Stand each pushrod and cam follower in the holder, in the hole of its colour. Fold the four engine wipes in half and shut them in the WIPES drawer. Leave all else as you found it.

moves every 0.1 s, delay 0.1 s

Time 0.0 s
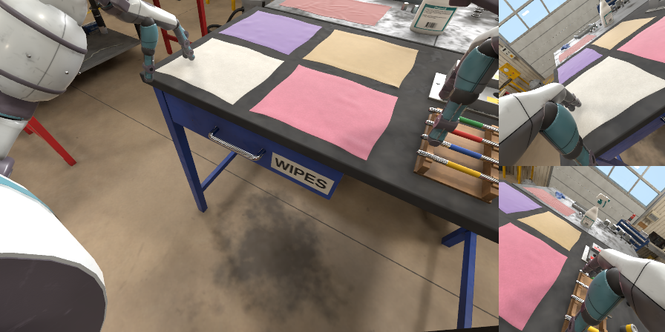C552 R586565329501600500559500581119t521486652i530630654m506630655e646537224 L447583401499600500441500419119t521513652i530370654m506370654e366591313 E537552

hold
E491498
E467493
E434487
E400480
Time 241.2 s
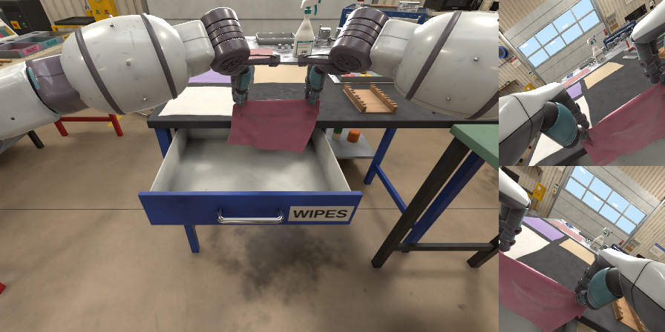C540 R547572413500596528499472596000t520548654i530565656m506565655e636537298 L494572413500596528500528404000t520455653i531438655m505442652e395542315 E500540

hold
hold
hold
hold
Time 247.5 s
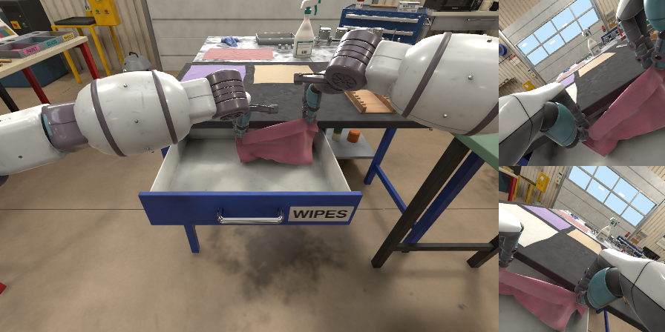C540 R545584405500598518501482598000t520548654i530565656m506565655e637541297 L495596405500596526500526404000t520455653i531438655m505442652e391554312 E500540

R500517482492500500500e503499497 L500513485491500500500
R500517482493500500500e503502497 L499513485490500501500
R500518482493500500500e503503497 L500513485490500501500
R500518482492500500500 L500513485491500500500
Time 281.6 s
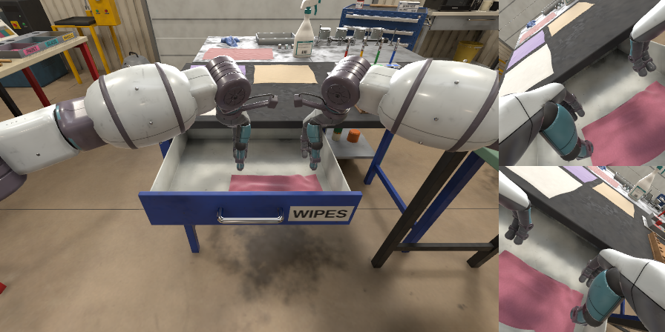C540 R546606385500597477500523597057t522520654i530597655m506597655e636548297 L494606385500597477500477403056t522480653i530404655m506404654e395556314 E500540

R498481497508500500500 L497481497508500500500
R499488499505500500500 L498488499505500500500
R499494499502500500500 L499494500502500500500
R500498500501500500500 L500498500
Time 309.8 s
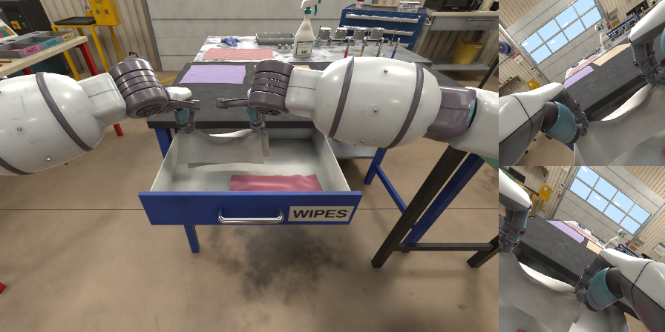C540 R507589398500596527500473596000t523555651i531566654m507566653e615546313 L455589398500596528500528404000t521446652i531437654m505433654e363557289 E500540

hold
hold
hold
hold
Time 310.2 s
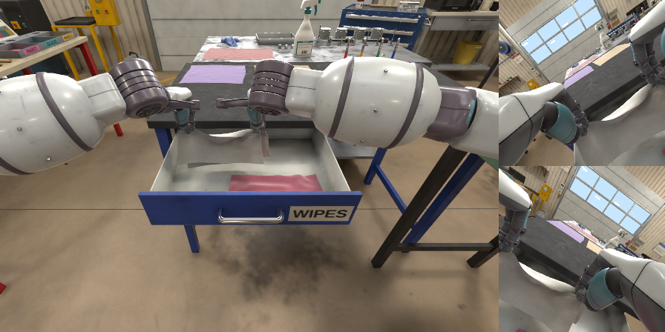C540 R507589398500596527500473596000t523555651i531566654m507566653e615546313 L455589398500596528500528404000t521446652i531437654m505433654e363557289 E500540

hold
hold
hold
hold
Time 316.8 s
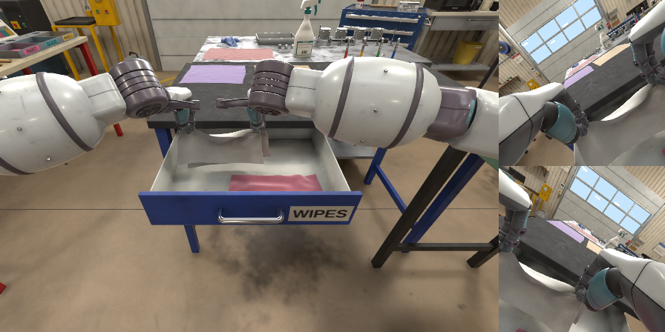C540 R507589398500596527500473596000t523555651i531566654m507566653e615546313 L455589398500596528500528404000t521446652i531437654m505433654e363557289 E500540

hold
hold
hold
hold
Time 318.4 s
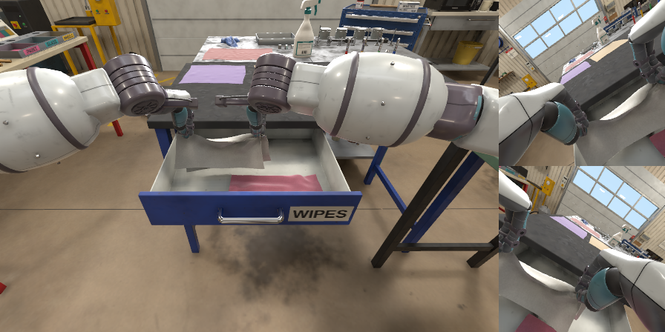C540 R507589391500598519500481598000t523555651i531566654m507566653e616545313 L455589391500598519500519402000t521447652i531437654m505433653e361555288 E500540

R500499473489500499500e503491499 L499500473489500500500
R500499473489500500500e502494499 L498500473488500500500
R500500474488500500500e500496500 L499500473488500501500
R500501475488500500500e500497500 L500501474489500501500
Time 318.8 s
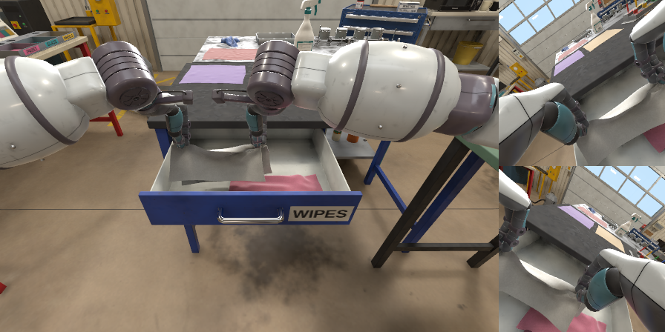C540 R507589379500600503500497600000t523555651i531566654m507566653e617543312 L455589379500600503500503400000t521447652i531437654m505433653e360553286 E500540

R500503478490500500500e500499500 L500504477489500500500
R500505480491500500500e500501500 L500506481490500500500
R500506484492500500500e500501500 L500506485491500500500
R500505488493500500500 L499504488493500500500
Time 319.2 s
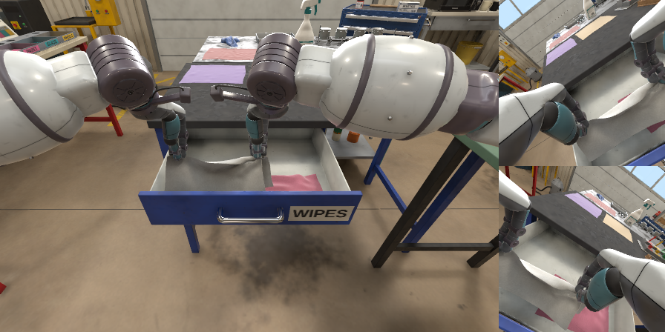C540 R507591368500599489500511599000t523555651i531566654m507566653e617542312 L455591368500599489500489401000t521447652i531437654m505433653e359551286 E500540

R500503492495500500500 L500503492496500500500
R499501496 L500502496
L500501499498500500500
hold
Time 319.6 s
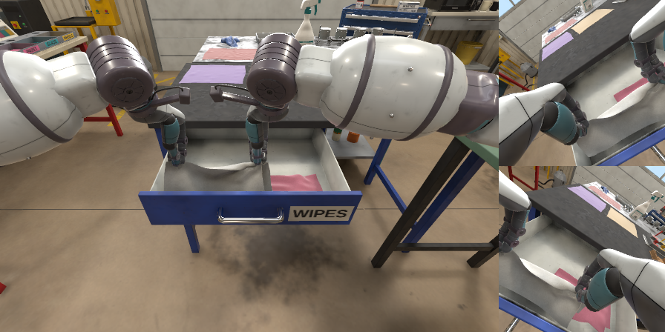C540 R507592365500599483500517599000t523555651i531566654m507566653e617543312 L455592365500599483500483401000t521447652i531437654m505433653e359551286 E500540

L500500500
hold
hold
hold
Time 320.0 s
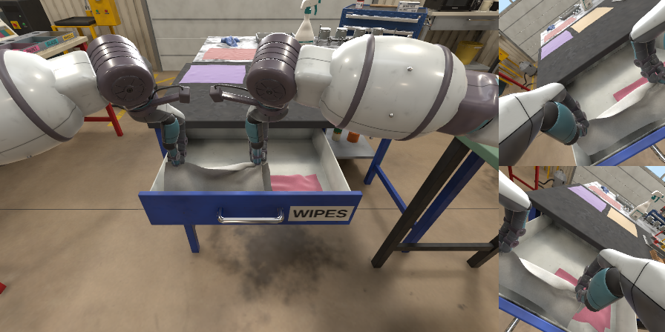C540 R507592365500599483500517599000t523555651i531566654m507566653e617543312 L455592365500598482500482402000t521447652i531437654m505433653e359551286 E500540

hold
hold
hold
hold
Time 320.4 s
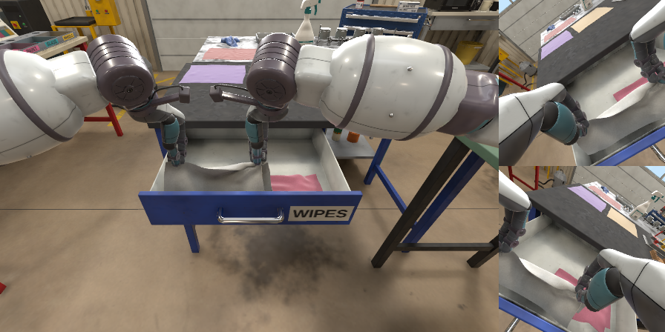C540 R507592365500599483500517599000t523555651i531566654m507566653e617543312 L455592365500598482500482402000t521447652i531437654m505433653e359551286 E500540

hold
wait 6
R501502500498500500500 L500501500
R501504500496499500500 L500504500498500501500
R500508500493499500500 L500508500494500501500
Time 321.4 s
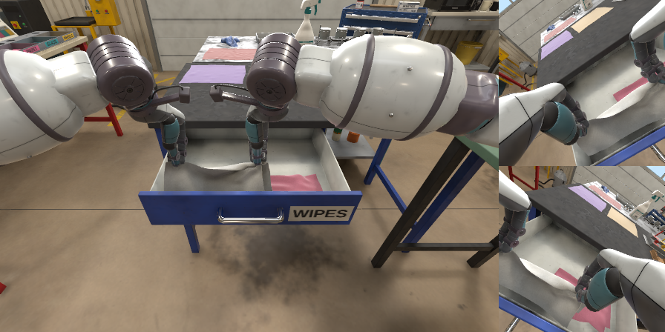C540 R507592365500598481500519598000t523555651i531566654m507566653e617543312 L455592365500598482500482402000t521447652i531437654m505433653e359552286 E500540

R500513501491500500500 L500512501491500500500
R500516505491500500500 L500516505491500500500e509502509
R501517509492500500500 L500517509492500500500e510501510
R501517512493500500500 L500516513494500500500
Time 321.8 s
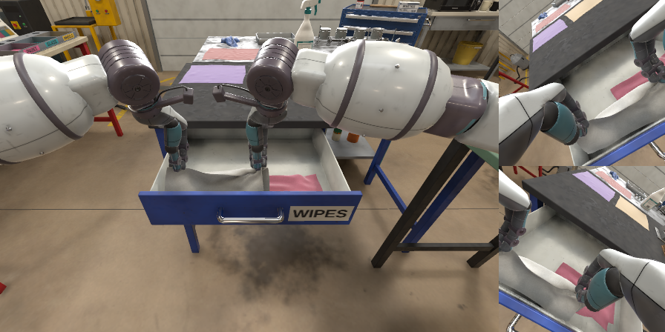C540 R507597366500596471499529596000t523555651i531566654m507566653e615545313 L455597365500596471500471404000t521447652i531437654m505433653e362553289 E500540

R500517515495500500500 L501516515495500500500
R500516517497500500500 L500516516496500500500
R500517516497500500500 L500516516497500500500
R500516515497500500500 L500517515498500501500
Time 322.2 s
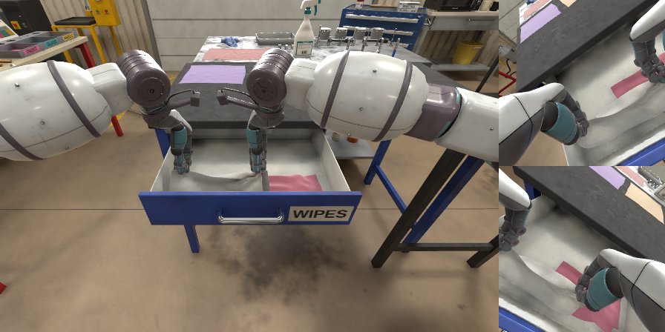C540 R507605371501593463499537593000t523555651i531566654m507566653e611549315 L455604371500593463500463407000t521447652i531437654m505433653e366555293 E500540

R500516515498501500500 L500517515498500501500
R500516516499501500500e493504503 L500516515
R500517515499500500500 L500516515499500500500
R500516515 L501516515499500500500
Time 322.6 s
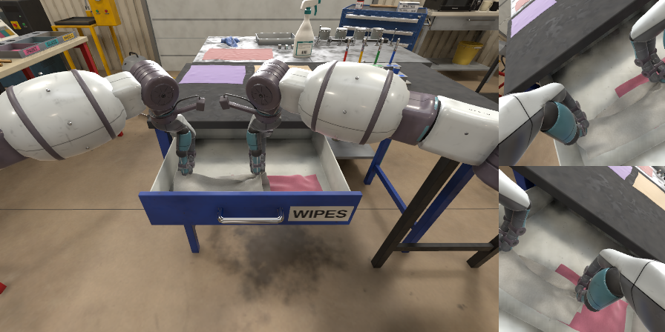C540 R507612378501591459500541591000t523555651i531566654m507566653e607552317 L454612378499592460501460408000t521447652i531437654m505433653e371558297 E500540

R501517515499500500500 L500516515
R500515514 L500515514500500500500e508503506
R500513513 L500513513e507502505
R500511510 L500510511e506503504
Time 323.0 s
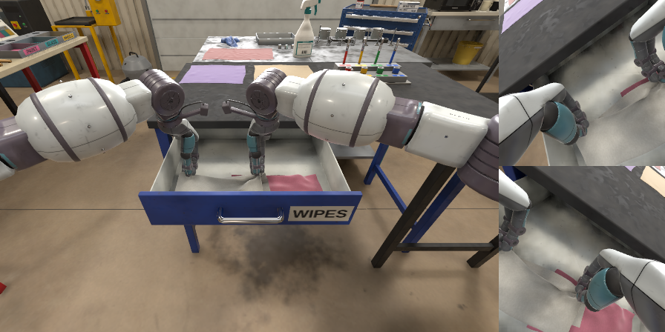C540 R507619384501590457499543590000t523555651i531566654m507566653e603555318 L455619384499591458500458409000t521447652i531437654m505433653e375560300 E500540

R500508508 L500509508e504504502
R500505505 L500506505e503502502
R500502503 L500503502
R500501501
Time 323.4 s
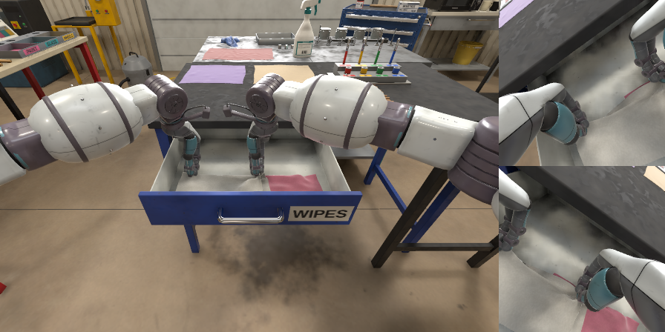C540 R507622388501590457499543590000t523555651i531566654m507566653e601557319 L455622388499591458500458409000t521447652i531437654m505433653e378562302 E500540

hold
hold
L500500501
hold
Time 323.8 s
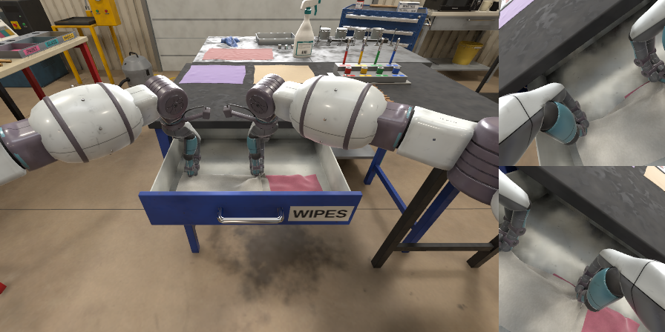C540 R507623388501590457499543590000t523555651i531566654m507566653e600557319 L455623388499591458501458409000t521447652i531437654m505433653e378562302 E500540

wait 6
Rt502516493i498488495m500498498 Lt503482492i498512495m501504498
R500499500t500496499i500505499m499510500 L500499500t501503499i499494500m501491500
R500498500t499478502i500519501m499521501 L500498500t501518501i500480501m501483500
R500497500501500500500t499469503i500524501m499526502 L500496500500500499500t501527502i501473501m500476501
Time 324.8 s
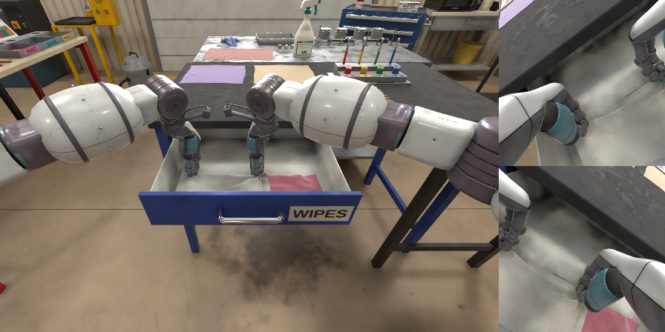C540 R507622388501590457499543590000t522554650i530569653m506570652e601557319 L455622388499591458501458409000t520447651i531434654m506430653e378562302 E500540

R500496500t499472503i499522502m500519502 L500496500t500528502i499478500m500480501
R499496500501500500500i499512500 L500496500i499487500
R499496500t500494500 L500496500501500500500
R500495500501501501500 L500495500
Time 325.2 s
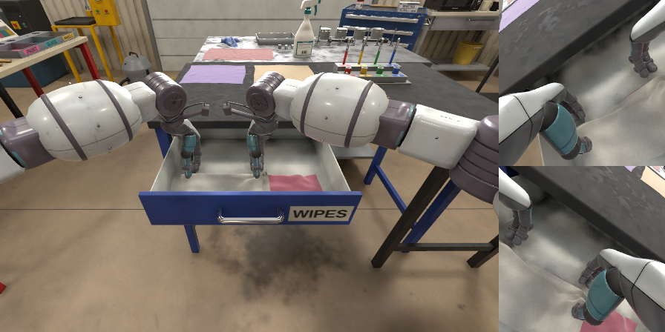C540 R507621389501591459499541591049t521524654i530593655m506593655e601556319 L455621388500591459500459409048t521476653i530409654m506407654e377561301 E500540

R500492499503501501500 L500492499502500500500i500499500
R500489498504500500500 L500488498503500500500
R500484496505500500500 L500484497505500500500
R500481495506500500500e510488497 L500481495506500500500
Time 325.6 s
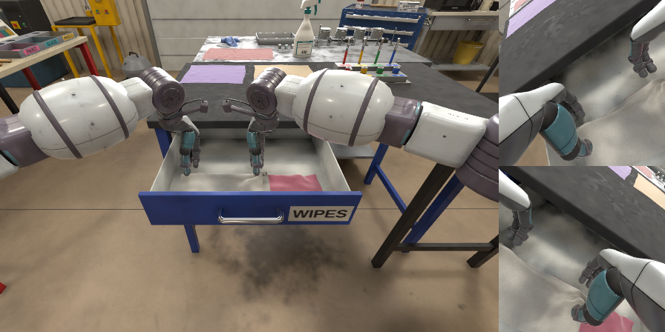C540 R507617388500593463500537593050t521523653i530593654m506593655e603555318 L455616388500593462500462407051t521478653i530407655m506406654e376560300 E500540

R500478494507500500500 L500478494507500499500
R500474493508500500500 L500475494509500499500
R501472493510500499500 L500472493510500500500e486488490
R501469494510500500500 L501469493510500500500
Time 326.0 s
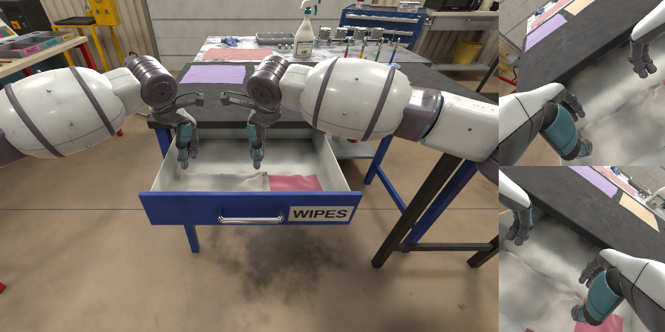C540 R507605386500597477500523597050t521523653i530594654m506593655e609549316 L455605386500597476500476403051t521478653i530407655m506406654e369556296 E500540

R503468494510500500500e512484495 L503468494510500500500
R507468496509500500500e513483494 L506468497509500500500
R511467499508500500500e514484493 L511467500508500500500
R515468503507500500500 L515468502507500500500
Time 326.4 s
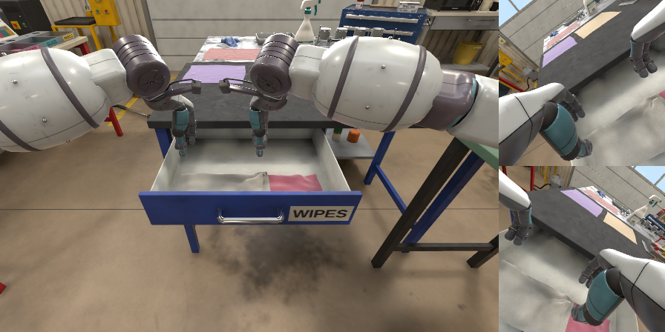C540 R509592385500599489500511599050t521523653i530594654m506593655e614544314 L457592385500599489500489401051t521478653i530407655m506406654e367552294 E500540

R520471507506500500500 L519472506506500500500
R524476510504500500500 L522477509504500500500e516489515
R527482512503500500500 L525481513503500500500e519490517
R529486514502500500500 L525485515502500500500e521492518
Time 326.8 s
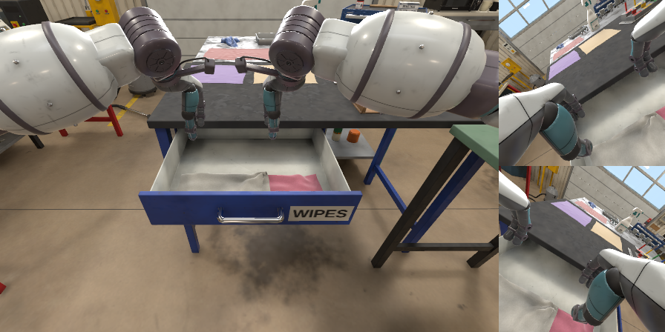C540 R518581388500600498500502600050t521523653i530594654m506593655e620539310 L465580388500600497500497400051t521478653i530407655m506406654e370548298 E500540

R525489513 L522490513501500500500
R520491511501500500500 L518491510502500500500
R512493507 L512493507
R507496504 L505496504
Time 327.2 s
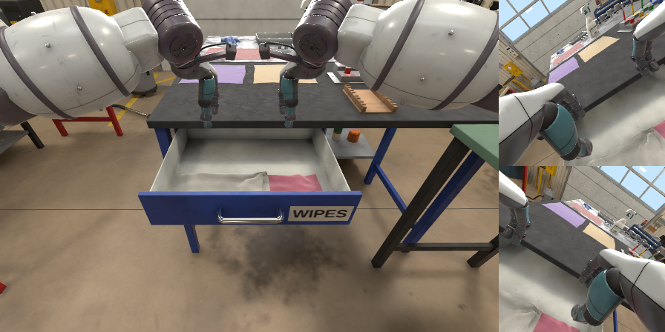C540 R528576394500600500500500600050t521523653i530594654m506593655e626537306 L474576394500600500500500400051t521478653i530407655m506406654e379545305 E500540

L502499502
R501500501
hold
hold
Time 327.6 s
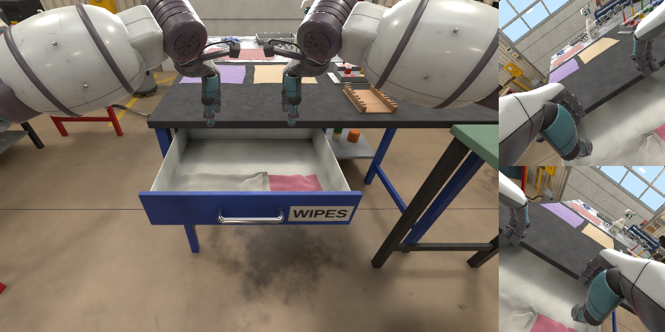C540 R529575394500600500500500600050t521523653i530594654m506593655e627537305 L475575394501600500500500400051t521478653i530407655m506406654e380545306 E500540

R499504498
R498509496498500500500
R496516493496500500500e497503502
R494523491494500500500e496505503 L500500500
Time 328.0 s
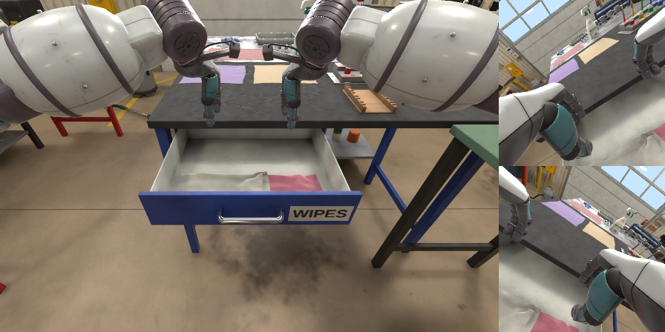C540 R528579393500600497500503600050t521523653i530594654m506593655e626538306 L475575394501600500500500400051t521478653i530407655m506406654e380545306 E500540

R493529488493500500500e496509503
R491533487492500500500e496512503
R486532487492500500500e491511506
R482531488491500500500
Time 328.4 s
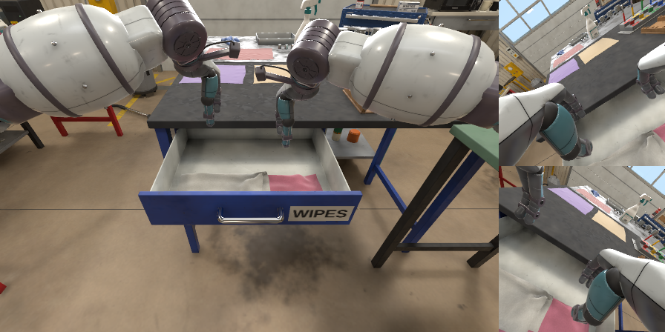C540 R525591387500599487500513599050t521523653i530594654m506593655e625541307 L475575394501600500500500400051t521478653i530407655m506406654e380545306 E500540

R478529489491499500500
R478529489491500500500
R478529490491500500500
R480528491492500500500e483511509
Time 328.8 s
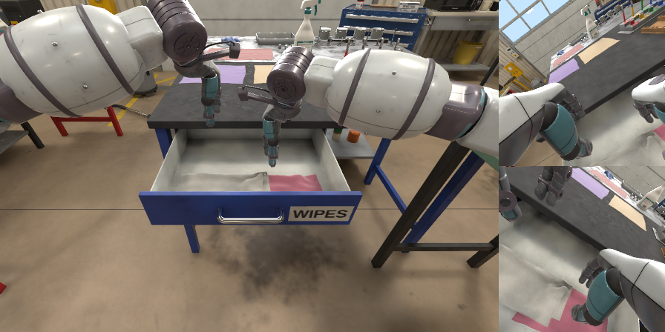C540 R516604382500596474500526596050t521523653i530594654m506593655e618547311 L475575394501600500500500400051t521478653i530407655m506406654e380545306 E500540

R486527493495500500500e488510506
R492522496497500500500
R497515498
R499509499
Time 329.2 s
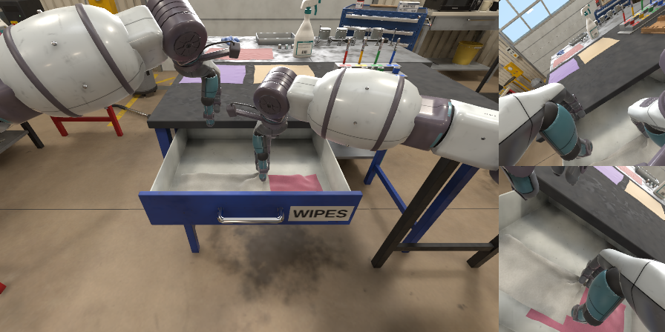C540 R510615379500594466500534594050t521523653i530594654m506593655e612553314 L475575394501600500500500400051t521478653i530407655m506406654e380545306 E500540

R500505499500500500500
hold
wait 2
R500500501
R499502501
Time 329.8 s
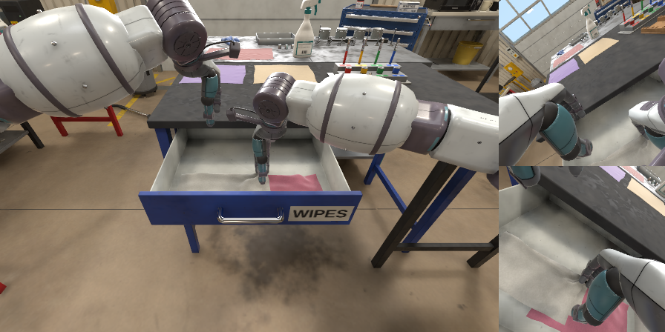C540 R510616378500594466500534594050t521523653i530594654m506593655e612554314 L475575394501600500500500400051t521478653i530407655m506406654e380545306 E500540

R499504501
R500506501
R500506501
R500505502
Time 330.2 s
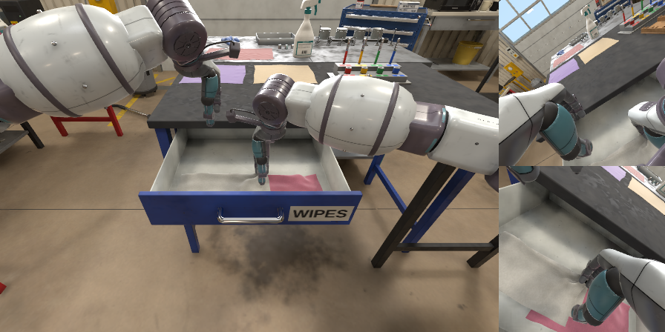C540 R510618379500594466500534594050t521523653i530594654m506593655e611555314 L475575394501600500500500400051t521478653i530407655m506406654e380545306 E500540

R500504504
R500503505
R500502505
R501501505
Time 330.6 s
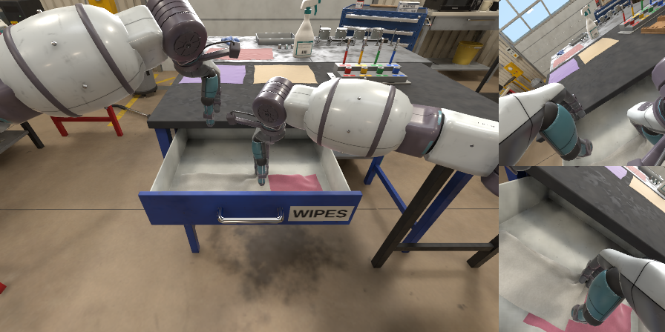C540 R510619380500594466500534594050t521523653i530594654m506593655e611555314 L475575394501600500500500400051t521478653i530407655m506406654e380545306 E500540

R501501505
R501500506
R501500506
R500500506
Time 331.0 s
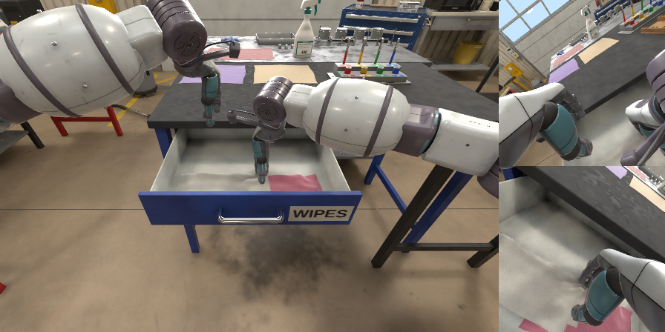C540 R510620383500594466500534594050t521523653i530594654m506593655e610556315 L475575394501600500500500400051t521478653i530407655m506406654e380545306 E500540

R500501506
R500501505e498497501
R501501505
R501500505
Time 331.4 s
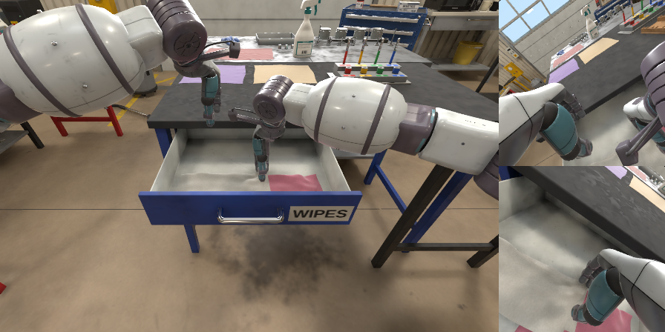C540 R511620385500594466500534594050t521523653i530594654m506593655e609555315 L475575394501600500500500400051t521478653i530407655m506406654e380545306 E500540

R500501504
hold
R500500501
hold
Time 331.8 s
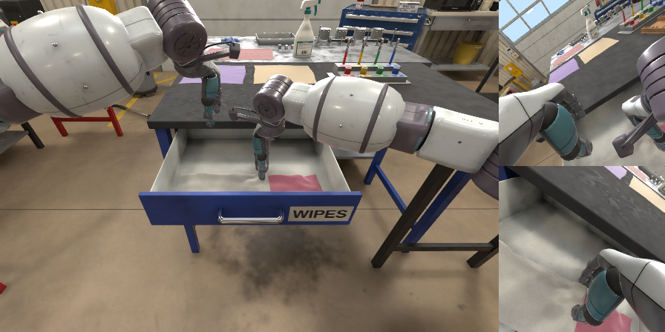C540 R511620387500594466500534594050t521523653i530594654m506593655e608555316 L475575394501600500500500400051t521478653i530407655m506406654e380545306 E500540

hold
R501498500t500499500i500501500m500501500 Lt500502500i500497500m500498500
R501495500t500497500i500503500m500503500 Lm500497500
R502489501501500500500
R504483502503500500500 L500500501
